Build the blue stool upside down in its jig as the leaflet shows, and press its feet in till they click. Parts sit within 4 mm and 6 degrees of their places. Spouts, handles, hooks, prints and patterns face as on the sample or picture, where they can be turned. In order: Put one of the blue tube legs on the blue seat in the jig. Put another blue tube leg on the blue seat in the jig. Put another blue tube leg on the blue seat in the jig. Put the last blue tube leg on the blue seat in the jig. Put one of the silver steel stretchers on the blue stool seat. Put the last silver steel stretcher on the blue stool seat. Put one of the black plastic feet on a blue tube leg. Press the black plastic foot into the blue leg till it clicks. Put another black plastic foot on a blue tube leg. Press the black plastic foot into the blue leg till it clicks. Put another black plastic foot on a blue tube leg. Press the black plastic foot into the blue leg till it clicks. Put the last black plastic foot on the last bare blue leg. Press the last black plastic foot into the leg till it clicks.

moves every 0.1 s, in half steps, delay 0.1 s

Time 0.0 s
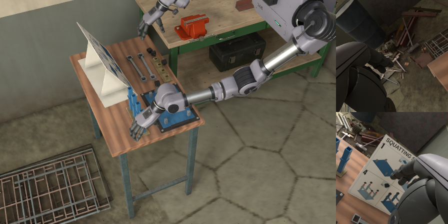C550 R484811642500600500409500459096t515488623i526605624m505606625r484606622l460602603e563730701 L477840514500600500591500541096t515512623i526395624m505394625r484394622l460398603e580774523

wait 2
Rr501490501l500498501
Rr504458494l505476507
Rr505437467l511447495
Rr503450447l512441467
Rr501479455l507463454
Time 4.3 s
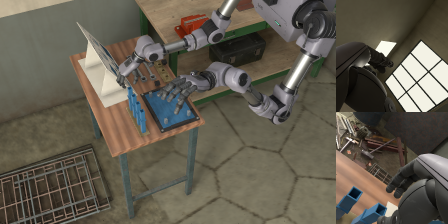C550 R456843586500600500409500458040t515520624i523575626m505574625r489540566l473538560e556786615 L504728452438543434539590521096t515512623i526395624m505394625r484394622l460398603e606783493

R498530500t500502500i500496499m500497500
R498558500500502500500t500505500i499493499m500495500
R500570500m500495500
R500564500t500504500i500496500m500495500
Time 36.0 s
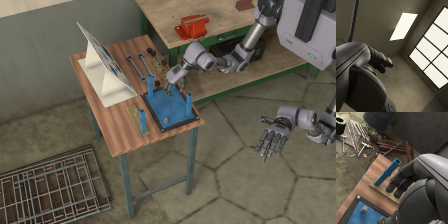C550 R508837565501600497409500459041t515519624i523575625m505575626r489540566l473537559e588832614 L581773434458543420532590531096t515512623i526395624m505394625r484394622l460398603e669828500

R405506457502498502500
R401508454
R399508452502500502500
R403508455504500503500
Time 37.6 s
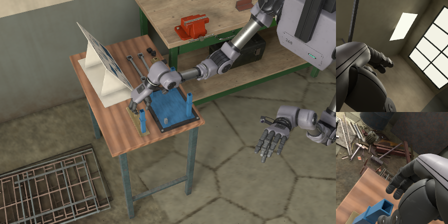C550 R472855549500600500409500459032t515523624i523570625m505570626r489540566l473537559e566816595 L581774434458543420532590531096t515512623i526395624m505394625r484394622l460398603e669828500

R500552500t500504500i500495500m500494500
R500540498i500495500m500494500
R500528498t500504500i500495500m500494500
R500514500t500504500i500495500m500494500
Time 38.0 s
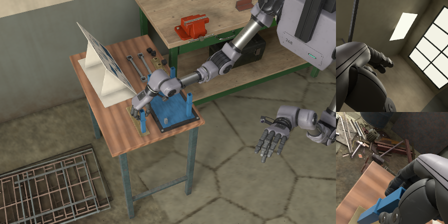C550 R472862549500600500409500459022t515527624i522565625m505563626r489540566l473537559e567816594 L581773434458543420532590531096t515512623i526395624m505394625r484394622l460398603e669828500

R500506502t500504500i500495500m500494500
Rt500499500i500495500m500499499
Ri500495500m500500499
Rt501513497i500495498m500493497r500500499l500500499
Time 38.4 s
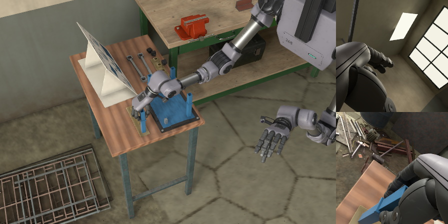C550 R472863549500600500409500459018t515526624i522560626m505560625r489540566l473537559e567816595 L581773434458543420532590531096t515512623i526395624m505394625r484394622l460398603e669828500

R500500500t503527491i499491496m500487495r500500497l500500497
Rt504536485i499486493m500483492
R500496500t504533486m500482491r500500497l500500497
R502480500i499485494m500481490r500500497l500500498
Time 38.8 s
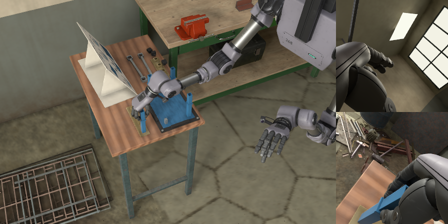C550 R472863549500600500409500459014t515530624i522560625m505559625r489540563l473537556e567816595 L581774434458543420532590531096t515512623i526395624m505394625r484394622l460398603e669828500

R502464500m500482491r500500497l500500498
R510460503r500500497l500500498
R523464509
R546472520i499484494r500501497l500501498
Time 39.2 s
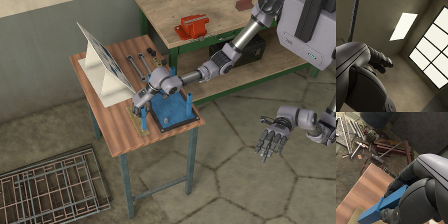C550 R476855550500600500409500459014t515531624i522560625m505559625r489540559l473538554e569818596 L581773434458543420532590531096t515512623i526395624m505394625r484394622l460398603e669828500

R563474529
R580474537
R585472540r500501499l500501499
R578476537
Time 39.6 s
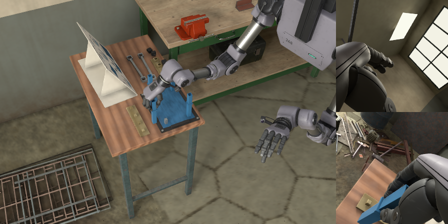C550 R490850557499600500409499459014t515531624i522560625m505559625r488541557l473539552e580827605 L581774434458543420532589531096t515512623i526395624m505394625r484394622l460398603e669828500

R565482529
R540498517r500502499l500501499
R523512511
R509512505
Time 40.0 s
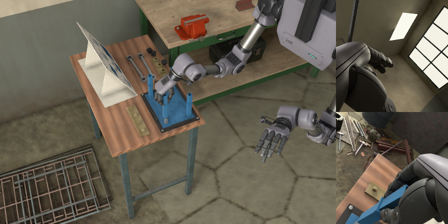C550 R500849562500600500409500459014t515530624i522560625m505559625r488543556l472540551e587831611 L581773434458543420532590531096t515512623i526395624m505394625r484394622l460398603e669828500

hold
hold
hold
hold
hold
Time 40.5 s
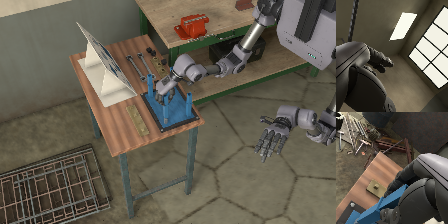C550 R501850562500600500409500459014t515530624i522560625m505559625r488543556l472540551e587831611 L581774434458543420532590531096t515512623i526395624m505394625r484394622l460398603e669828500

R498498500
hold
R498500500
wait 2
R502506500501496504500
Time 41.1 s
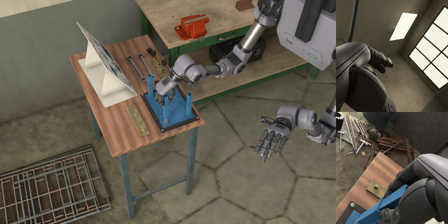C550 R500850562500600500409500459014t515530624i522560625m505559625r488543556l472540551e587831611 L581774434458543420532590531096t515512623i526395624m505394625r484394622l460398603e669828500

R506516501501494506500
R506520501
R502520500500498500500t503531487m500481490
R502538502
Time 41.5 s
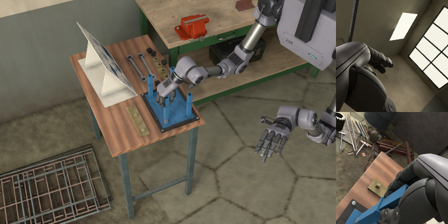C550 R501854562498600500410498456014t515530624i522560625m505559625r488543556l472540551e590832612 L581774434458543420532590531096t515512623i526395624m505394625r484394622l460398603e669828500

R507558505503500496500
R513568506
R516572504t504532486m500484492
R517566506503500494500
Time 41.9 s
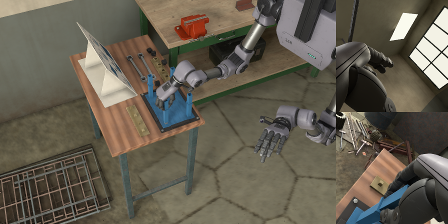C550 R501861562497600501410498456014t515530624i521559625m505558624r488543556l472540551e592833613 L581773434458543420532590531096t515512623i526395624m505394625r484394622l460398603e669828500

R517558506
R517548506503500494500
hold
hold
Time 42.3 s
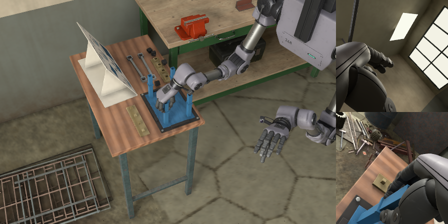C550 R500863562497600501410498456014t515529624i521558624m505557623r488543556l472540551e592833613 L581773434458543420532590531096t515512623i526395624m505394625r484394622l460398603e669828500

R509528505503500496500t502518495i499493498m500492498
R500510502500500498500t500500501i500499500m500499500
R498504502t500499500i500501500m500501500
R498502500
R498500500500500500500t500501499i500501500m500501500
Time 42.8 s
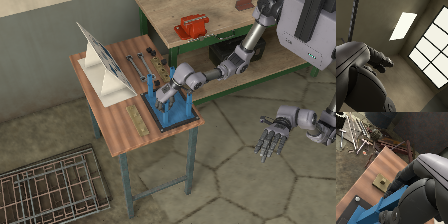C550 R500863562498600501410498456018t515526625i522559625m505558624r488543556l472540551e591833612 L581774434458543420532590531096t515512623i526395624m505394625r484394622l460398603e669828500

Rt500500499i500501500m500502500
Rt500497499i500505500m500506500
Rt500494500i501510501m500511501r500498504l500499504
Rt500493500i501511500m500512501r500497506
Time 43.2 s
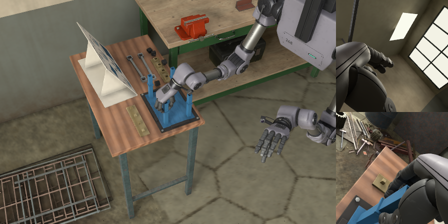C550 R500863562498600501410498456027t515523624i522565625m505565624r488543556l472540552e591833612 L581773434458543420532590531096t515512623i526395624m505394625r484394622l460398603e669828500

Rt500497500i501508500m500508501r500497507l500499505
Rr500499506l500499504
R500490500t500501501l500499504
R500470500r500500503
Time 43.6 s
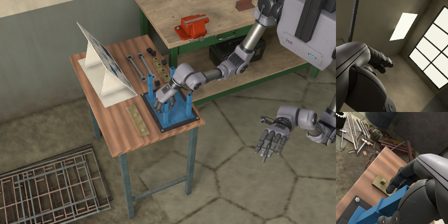C550 R500862562498600501410498456038t515520624i523572625m505572625r489540565l473538558e591833612 L581773434458543420532590531096t515512623i526395624m505394625r484394622l460398603e669828500

R500444502
R500420502
R497404504
R493396507
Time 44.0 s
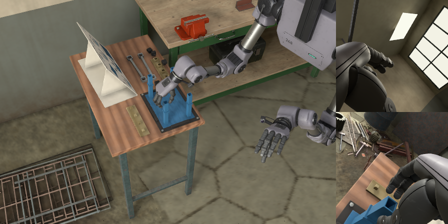C550 R500847562497600500410498456037t515520625i523572625m505572625r489540566l473538559e586831611 L581773434458543420532590531096t515512623i526395624m505394625r484394622l460398603e669828500

R490394513500502498500
R487392520
R484402528
R479418538
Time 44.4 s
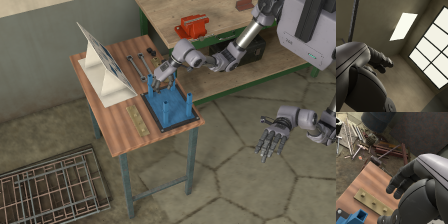C550 R497823567498600500410498457037t515520625i523572625m505572625r489540566l473538559e574825612 L581773434458543420532590531096t515512623i526395624m505394625r484394622l460398603e669828500

R474440547
R469464552
R463488562500502500500
R460512569
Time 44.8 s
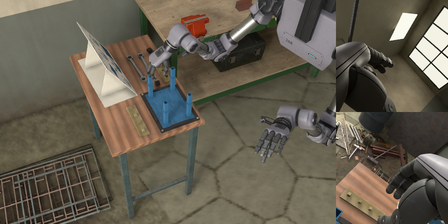C550 R491816577498600501410498457037t515520625i523572625m505572625r489540566l473538559e564818627 L581773434458543420532590531096t515512623i526395624m505394625r484394622l460398603e669828500

R458534575
R457548581498502498500
R459558583
R462560586
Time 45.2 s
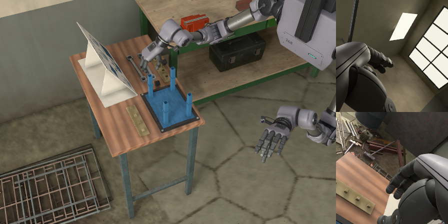C550 R481827596499600500409500458037t515520625i523572625m505572625r489540566l473538559e563810651 L581773434458543420532589531096t515512623i526395624m505394625r484394622l460398603e669828500

R468562587
R472560589500502502500
R476562592
R480560588500502500500
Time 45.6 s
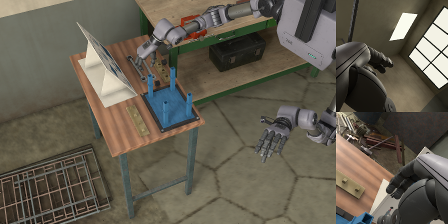C550 R476838612499600500409499459037t515520625i523573625m505572625r489540566l473538559e566799669 L581774434458543420532589531096t515512623i526395624m505394625r484394622l460398603e669828500

R484562591
R488564591500502500500
R490562591
R492562590500502500500
